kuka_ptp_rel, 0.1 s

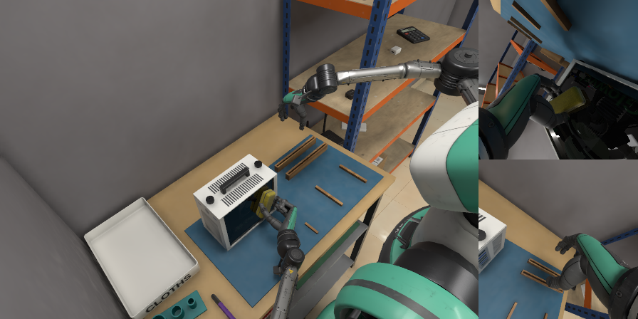R joints 101 56 -99 102 -114 65 -124, 558 -225 289, -1 0 -100, 100 -6 -1, 62, tips 15 8 124, 24 85 126, 7 85 125, -10 41 66, -22 39 59. L joints 26 38 -71 104 -67 -24 -4, 476 -6 126, 99 -9 12, 4 94 34, 33, tips 14 -20 124, 24 -68 125, 6 -69 124, -10 -43 56, -22 -42 51. Torso joints 345. Base. Camera 67 414 957, 54 -43 -72, -69 -71 -10

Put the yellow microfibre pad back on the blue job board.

R: PTP_REL {A1 0.06, A2 0.07, A3 0.01, A4 0.23, A5 -0.07, A6 0.11, A7 0.14}
R: GRIP(62.1)
L: PTP_REL {A1 -0.54, A2 0.57, A3 -0.52, A4 1.69, A5 1.94, A6 -1.15, A7 -1.80}
L: GRIP(18.8)
